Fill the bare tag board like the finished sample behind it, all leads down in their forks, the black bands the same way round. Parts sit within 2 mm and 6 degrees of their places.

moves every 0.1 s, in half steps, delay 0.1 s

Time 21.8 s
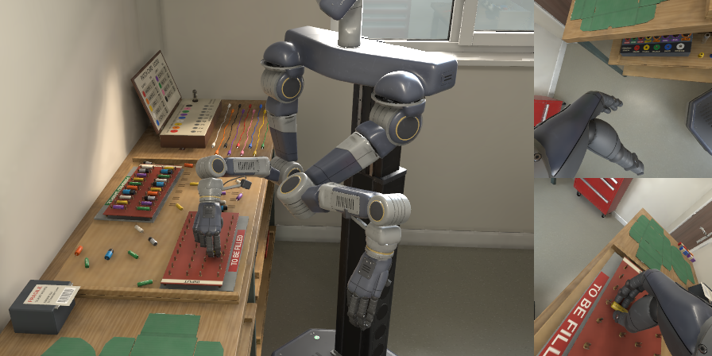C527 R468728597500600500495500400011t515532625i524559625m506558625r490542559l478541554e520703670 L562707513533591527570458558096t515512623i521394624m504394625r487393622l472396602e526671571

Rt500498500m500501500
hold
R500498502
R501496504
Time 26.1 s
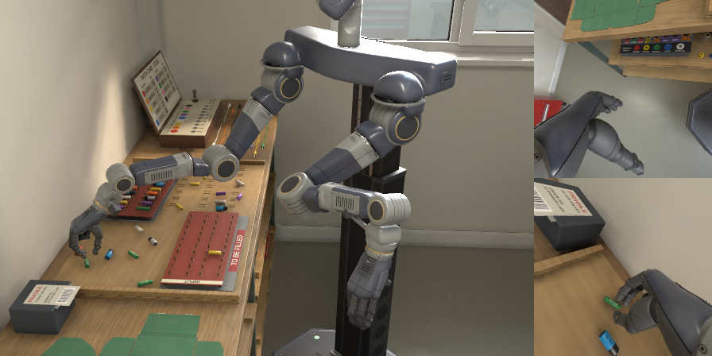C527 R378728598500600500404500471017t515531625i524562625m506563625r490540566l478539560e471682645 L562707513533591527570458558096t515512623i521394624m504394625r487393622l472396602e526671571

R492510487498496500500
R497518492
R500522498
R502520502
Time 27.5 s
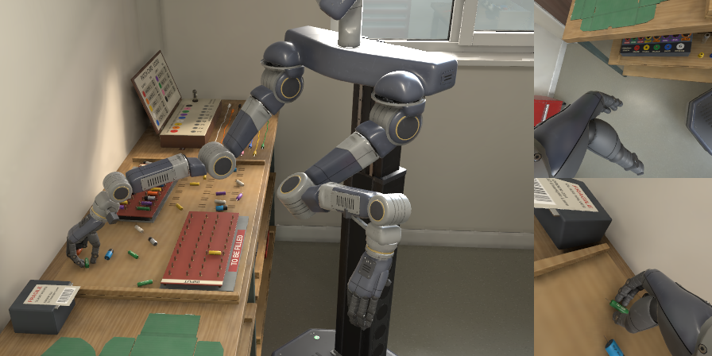C527 R376734596500600500405500469015t515531625i524560625m507561625r490540566l478539560e468679644 L562707513533591527570458558096t515512623i521394624m504394625r487393622l472396602e526671571

Rt501509497i499498499m499498499r500500497l501500497
Rt501509498i499498499m500498499
Rr500500497
Rr500500497l500500498
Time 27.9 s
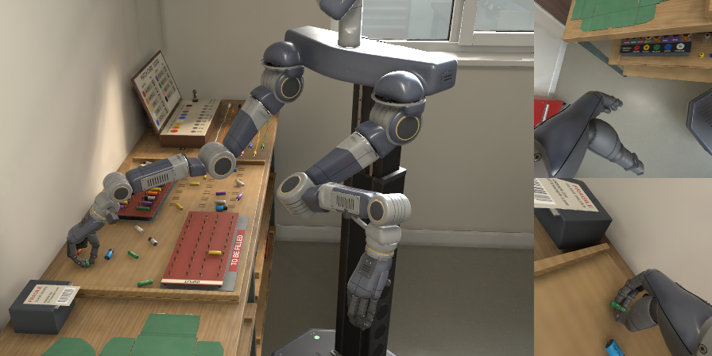C527 R376734596500600500405500469009t515535624i523558625m506559625r490540564l479539557e468679644 L562707513533591527570458558096t515512623i521394624m504394625r487393622l472396602e526671571

Rl500500498
Rr500500497l500501498
R502498502r500501498l500501498
R502492502
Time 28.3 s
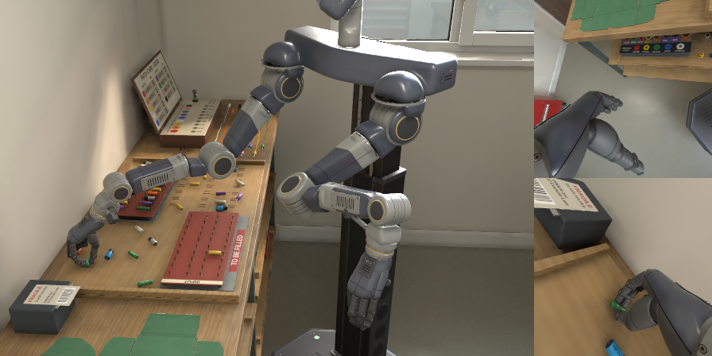C527 R376734596500600500405500469008t515535625i523558625m507558625r490540560l479540555e468679644 L562707513533591527570458558096t515512623i521394624m504394625r487393622l472396602e526671571

R500480502
R502468502
R510458502500496500500
R523454505500490500500
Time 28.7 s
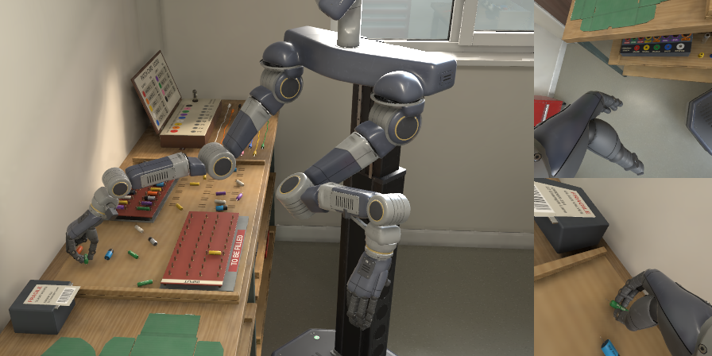C527 R376729596500600500405500469008t515536624i523559625m507558625r490541560l478540554e469679644 L561707513533591527570458558096t515512623i521394624m504394625r487393622l472396602e526671571

R539452506500482500500
R556452508500474500500
R576458508500470500500
R593466510500468500500
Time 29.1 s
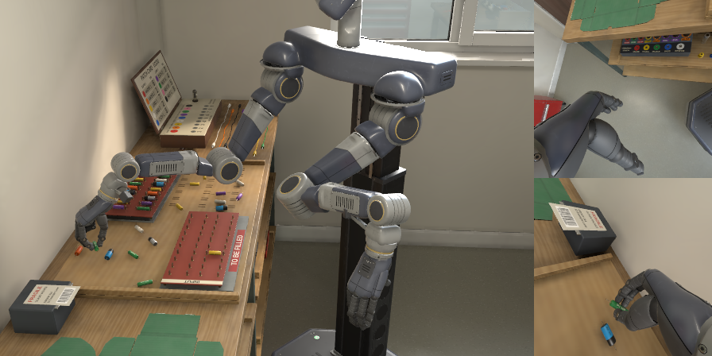C527 R386719597499600500411499455008t515536624i523559625m507558625r490541560l478540554e473685647 L561707513533591527570458558096t515512623i521394624m504394625r487393622l472396602e526671571

R599476511500468498500
R599484511500466498500
R599494511502466498500
R601500511502466498500
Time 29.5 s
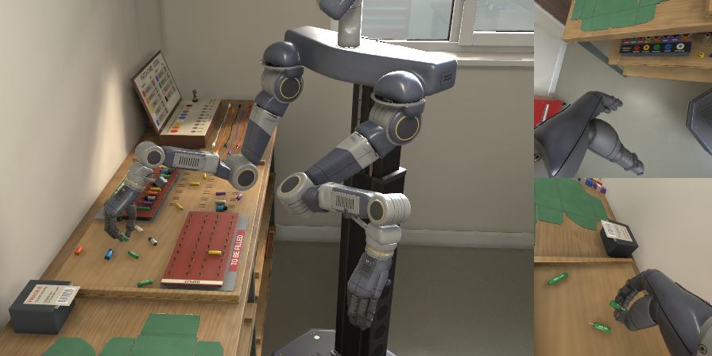C527 R407715599499600500425499434008t515536624i523559625m507558625r490541560l478540554e485694653 L562707513533591527570458558096t515512623i521394624m504394625r487393622l472396602e526671571

R601500511500468498500
R599500511500468500500
R599500511500466498500
R599500511500466498500
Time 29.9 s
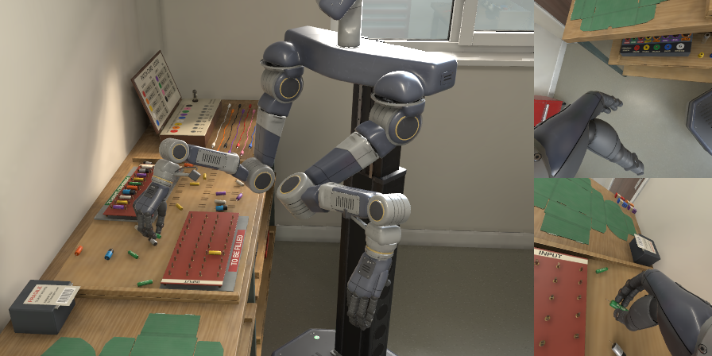C527 R428715602499600500443499418008t515536624i523559625m507558625r490541560l478540554e497700659 L562707513533591527570458558096t515512623i521394624m504394625r487393622l472396602e526671571

R599500511500468498500
R599502511500468498500t500505499i500498500m499497499r500501499
R599504511500466498500
R597508511502466500500
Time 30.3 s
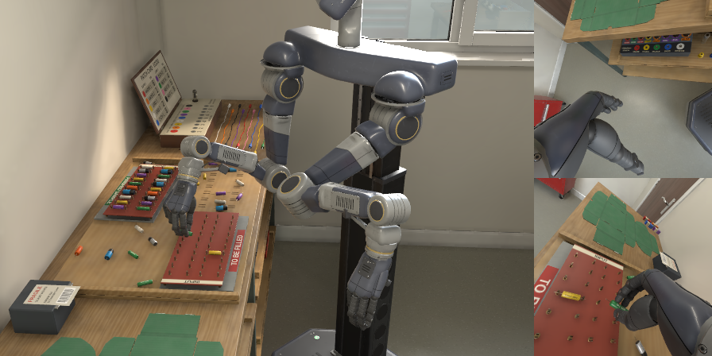C527 R450715604500600499465499406008t515536625i523559625m506558625r490542559l478540554e510702665 L562707513533591527570458558096t515512623i521394624m504394625r487393622l472396602e526671571

R582516509502468500500i500497499m500496498
R566524508500472498500t500498500i500499500m500501501r500499505l500499504
R545528505500480498500t500497501
R527526504500488500500i500501501
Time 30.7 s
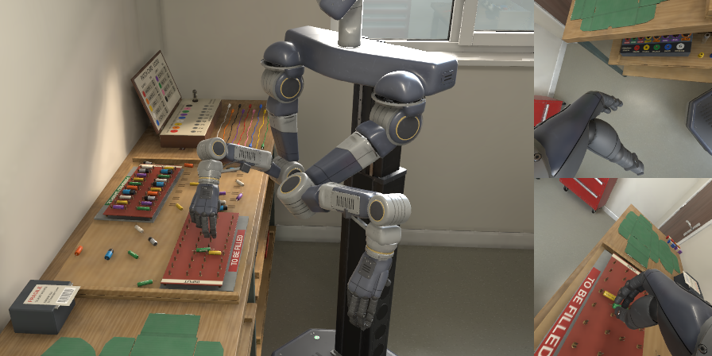C527 R465718606500600500485500401001t515540624i523556625m506555624r490542560l478540554e521703670 L562707513533591527570458558096t515512623i521394624m504394625r487393622l472396602e526671571

R512520502500494500500r500500502l500500502
R504512501r500500502
Rl501500502
R500500502
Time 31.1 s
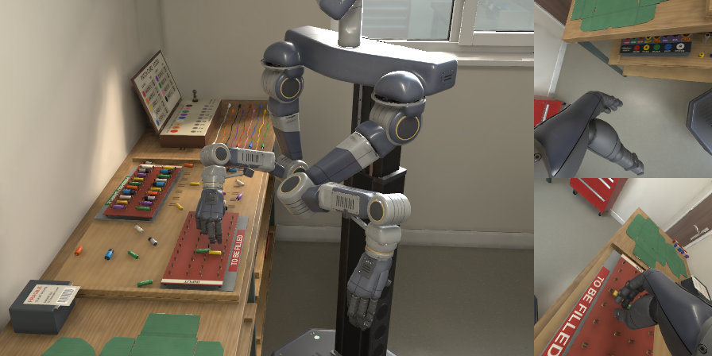C527 R468723606500600500491500400005t515537625i523557626m506557625r490541564l478539558e525702672 L562707513533591527570458558096t515512623i521394624m504394625r487393622l472396602e526671571

Rr500499501
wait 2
R500494502t500493500i500507500m500507500
R500488502
R500478502
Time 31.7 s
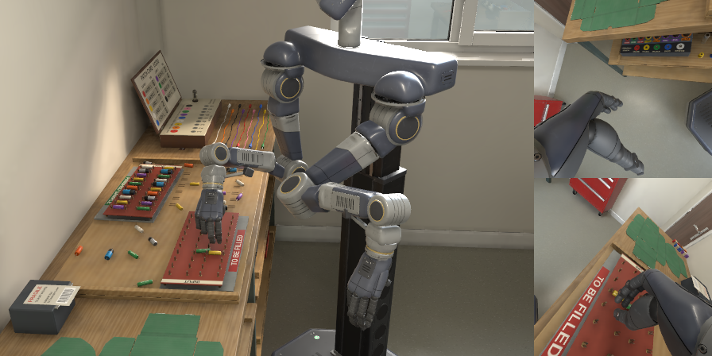C527 R468722606500600500491500400007t515536625i523558626m506558625r490540566l479539560e525702672 L562707513533591527570458558096t515512623i521394624m504394625r487393622l472396602e526671571

R500470500
R496474499
R490484498t500499500
R477496494500502500500
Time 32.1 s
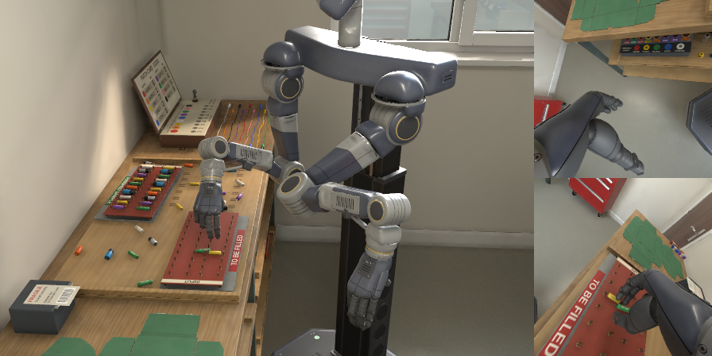C527 R467717606500600500491500400019t515530625i523564626m506564625r490540566l479539560e522703671 L562707513533591527570458558096t515512623i521394624m504394625r487393622l472396602e526671571

R464506489500504500500
R460518488500504500500
R462524488
R472520492500502500500
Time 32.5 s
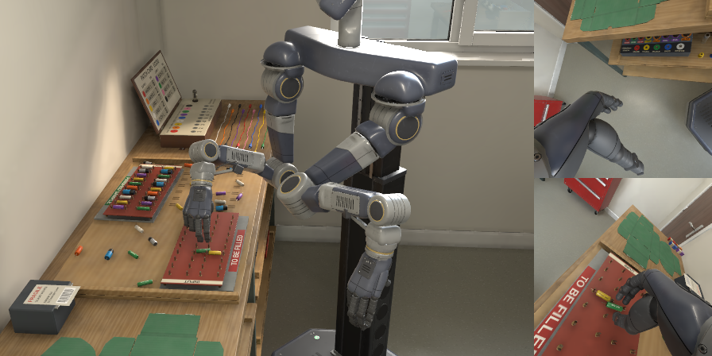C527 R460719603500600500488500401020t515529625i523564626m506564625r490540566l479539560e516703668 L561707513533591527570458558096t515512623i521394624m504394625r487393622l472396602e526671571

R485512496
R494504499
hold
hold
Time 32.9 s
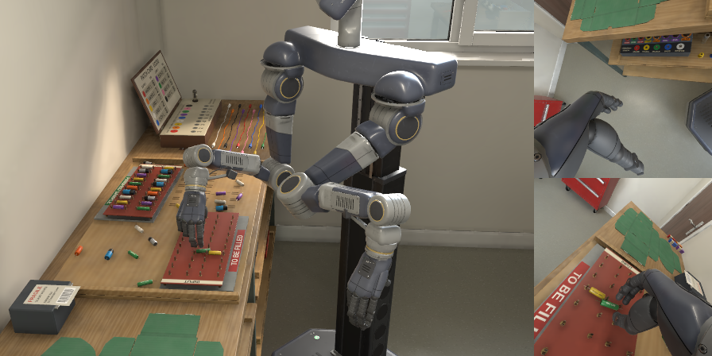C527 R456722602500600500488500401020t515529625i523564626m506564625r490540566l479539560e514703667 L562707513533591527570458558096t515512623i521394624m504394625r487393622l472396602e526671571

R507506493498502500500
R510516488
R509522491500502500500
R504526497
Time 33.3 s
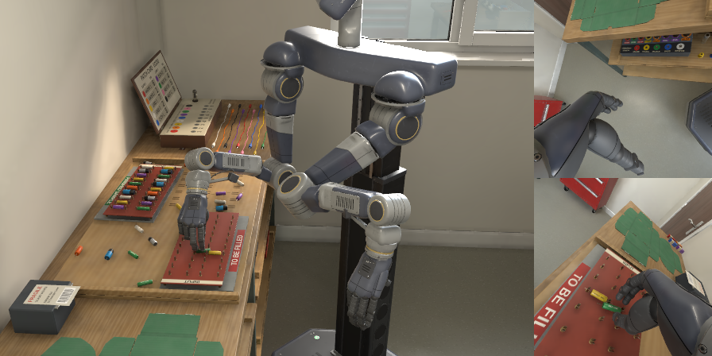C527 R457724600500600500487500401020t515529625i523564626m506564625r490540566l479539560e515703667 L562707513533591527570458558096t515512623i521394624m504394625r487393622l472396602e526671571

R502522502
R500514502
R500506502
hold
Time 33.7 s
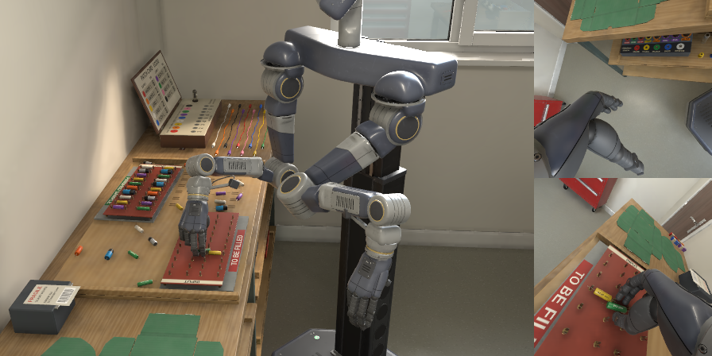C527 R457728600500600500486500401020t515529625i523564626m506564625r490540566l479539560e516703668 L562707513533591527570458558096t515512623i521394624m504394625r487393622l472396602e526671571

hold
Rt500506500i500494500m500495500
hold
Ri500494500
Rt500506500i500493500m500495500
